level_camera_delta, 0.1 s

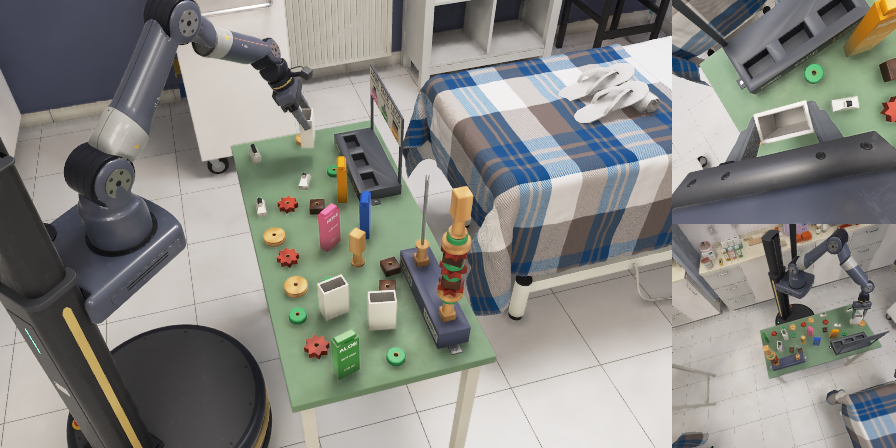R -121 1032 1499, 44 90 -2, -4 0 -100, 60. Base. Camera 1934, -3 69 72, 100 4 0

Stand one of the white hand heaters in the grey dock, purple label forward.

R551494513500485499496 B500500500
